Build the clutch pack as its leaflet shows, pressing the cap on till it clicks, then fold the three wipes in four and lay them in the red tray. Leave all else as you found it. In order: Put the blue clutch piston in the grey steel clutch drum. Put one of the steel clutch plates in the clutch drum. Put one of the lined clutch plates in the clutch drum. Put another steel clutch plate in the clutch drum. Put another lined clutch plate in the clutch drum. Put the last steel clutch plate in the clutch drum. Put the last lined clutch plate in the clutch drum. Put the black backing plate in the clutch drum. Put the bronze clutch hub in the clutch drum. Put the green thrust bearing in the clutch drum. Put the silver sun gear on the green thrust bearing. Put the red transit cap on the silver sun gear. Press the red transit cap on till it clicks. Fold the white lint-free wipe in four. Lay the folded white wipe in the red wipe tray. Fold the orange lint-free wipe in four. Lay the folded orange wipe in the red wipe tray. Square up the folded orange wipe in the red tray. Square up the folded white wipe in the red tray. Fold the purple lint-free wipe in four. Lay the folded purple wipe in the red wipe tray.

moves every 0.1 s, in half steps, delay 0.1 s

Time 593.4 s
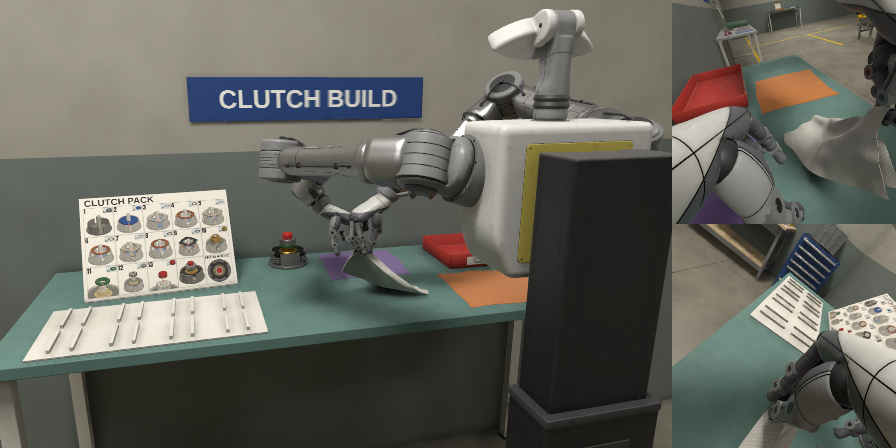C514 R519604583499600500403499476000t517540636i528556636m507557636r489547560e616505605 L508615617510591459403500477031t513482634i516417636m507453581r489457571e468541554

Rt502516495
Rt502516495
R504498499t502516495
Rt502516495 L504496499
R507494499500504500500t502516495 L506492500
R510488499500506500500t502516495 L510486502
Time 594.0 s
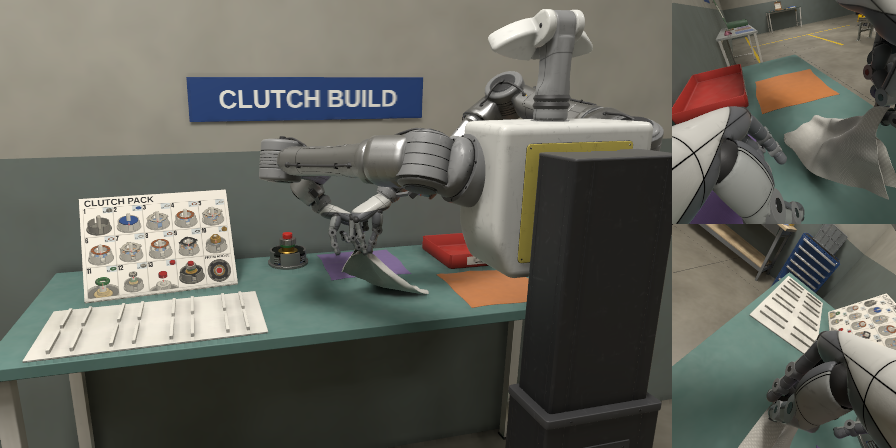C514 R519604583499600500403499478000t517540636i528556636m507557636r489547560e617505605 L509615617510591459403500477031t513482634i516417636m507453581r489457571e468540554

R513484502500508500500t502516495 L514480503
R516480502500510500500t502516495 L517474506
R517476503500512500500t502516495 L518470507497500500500
R521470505500516500500t502516495 L521468508
R522468506500518500500t502516495 L521468508e512488516
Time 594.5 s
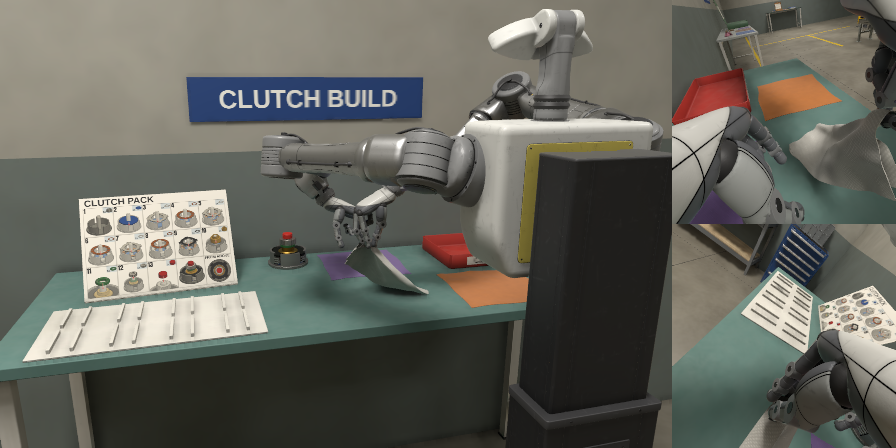C514 R523598585499600500401499488000t517540636i528556636m507557636r489547560e623504608 L512609619510590458403500477031t513482634i516417636m507453581r489457571e469538555

R525466506500518500500t502516495 L521466508e512482516
R525464506500520500500t502516495 L521466508
R525462506500520500500t502516495 L522466509
R525462506501520499500t502516495 L522466506497500500500
R525462506501520499500t502516495 L521466508
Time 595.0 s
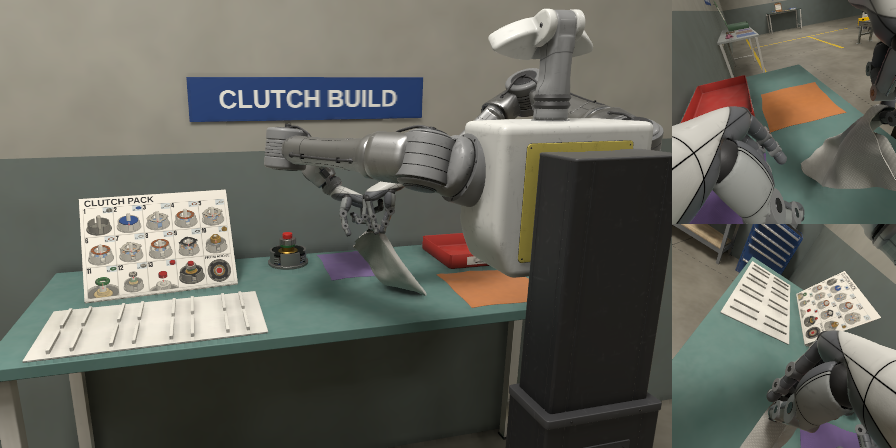C514 R529589587499600500400499506000t517541636i528556636m507557636r489547560e632501610 L517600621510590457403500477031t513482634i516417636m507453581r489457571e471533558

R525464506500520500500t502516495 L522466509
R527462508500520500500t502516495e523472495 L522466509499500499500
R525462506500520500500t502516495e520468492 L522466509
R525462506500520500500t502516495 L521466508
R525462506500522500500t502516495 L521466508
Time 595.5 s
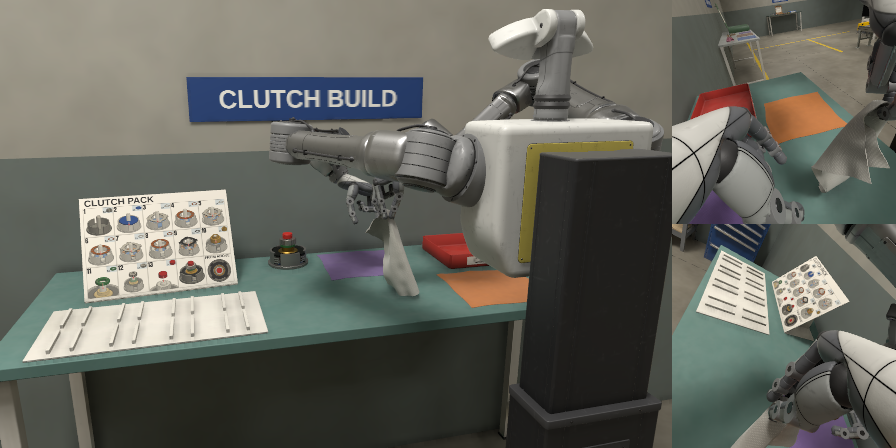C514 R534580589499600500403499523000t517541636i528556636m507557636r489547560e637495609 L522592624511589456403500477031t513482634i516417636m507453581r489457571e473531560

R525462506500522497500t502516495 L522468509
R525464506500520497500t502516495 L522466509497500500500e521488519
R524464505500518500500t502516495 L521466508e521486519
R522468506500516500500t502516495 L522468506e519484517
R520472506501514499500t502516495 L521470508e518488516
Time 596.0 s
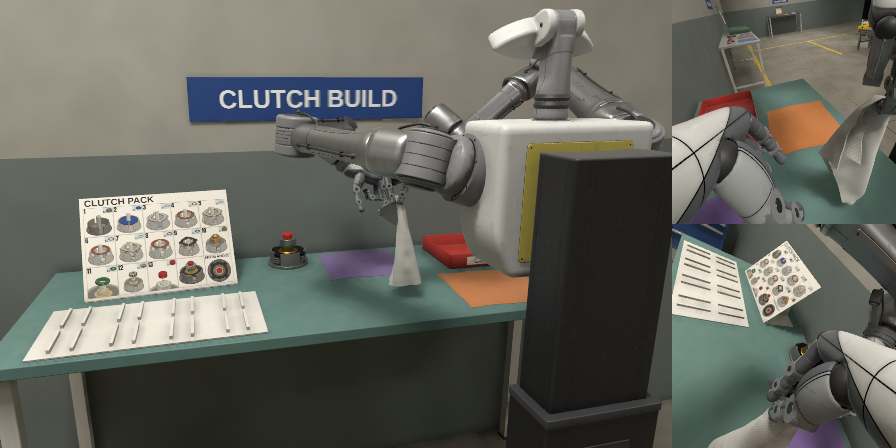C514 R540571591499600500409499541000t517541636i528556636m507557636r489547560e643488607 L527584627511589455403500477031t513482634i516417636m507453581r489457571e476527563

R517476503501514499500t502516495 L518472507
R513480502500510500500t502516495 L515476505
R510486502500508500500t502516495 L513482502499500499500
R508490500t502516495 L508488500
Rt502516495 L506492500
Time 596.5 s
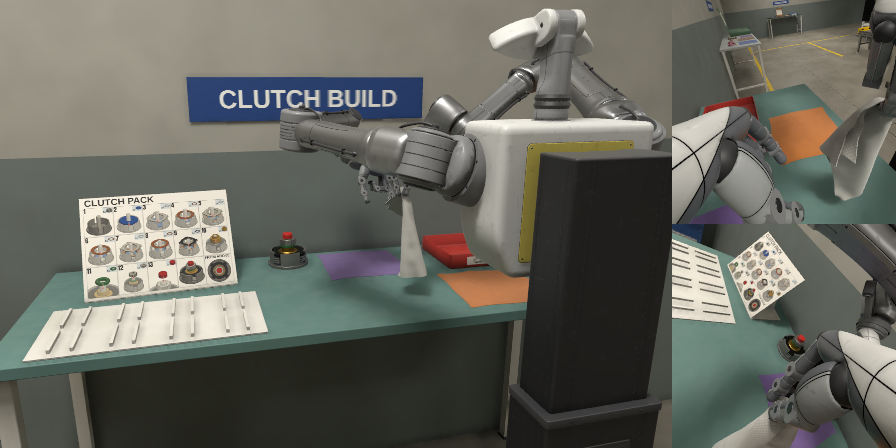C514 R544566593500600500413500550000t517541636i528556636m507557636r489547560e646483604 L531578629511588454403500477031t513482634i516417636m507453581r489457571e479523565

R504496499500502500500t502516495 L504496499
Rt502516495
Rt502516495
Rt502516495
Rt502516495
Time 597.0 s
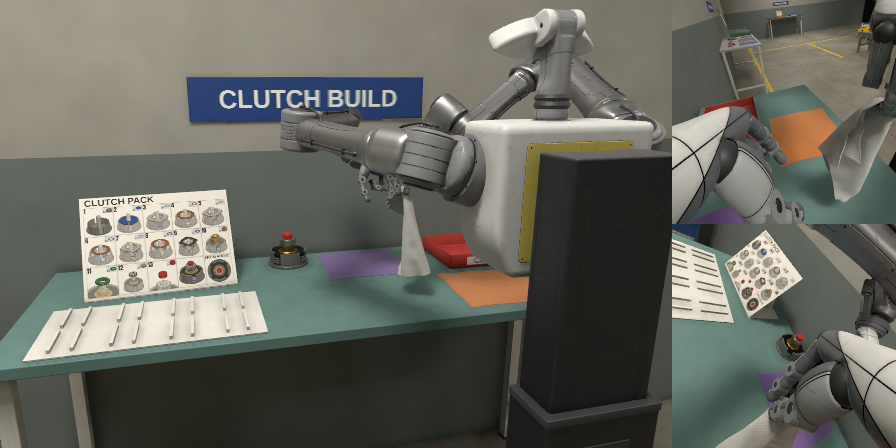C514 R544565593500600500414500551000t517541636i528556636m507557636r489547560e646482604 L531578629511588454403500477031t513482634i516417636m507453581r489457571e479523565

Rt502516495
Rt502516495
Rt502516495
Rt502516495
Rt502516495
